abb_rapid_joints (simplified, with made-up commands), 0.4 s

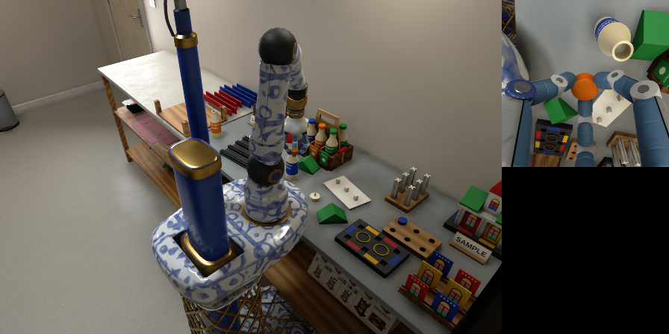R joints 7 5 38 134 -5 42 48, 323 147 179, 0 -1 -100, 97 -24 0, 23, tips 0 -20 146, 16 9 146, -17 10 146. Torso joints 593. Base. Camera -471 -646 947, 47 64 -60, 79 -62 -4
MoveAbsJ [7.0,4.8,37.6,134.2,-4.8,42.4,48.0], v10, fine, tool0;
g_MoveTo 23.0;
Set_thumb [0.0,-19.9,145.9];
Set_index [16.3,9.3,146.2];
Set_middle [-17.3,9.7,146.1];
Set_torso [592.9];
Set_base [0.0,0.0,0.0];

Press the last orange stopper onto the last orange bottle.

MoveAbsJ [-5.7,17.0,43.2,124.3,-16.4,44.4,74.3], v300, fine, tool0;
g_MoveTo 8.6;
Set_thumb [0.0,-6.9,139.8];
Set_index [0.1,-1.5,137.2];
Set_middle [0.3,-0.3,137.1];
Set_base [-0.2,0.0,0.0];
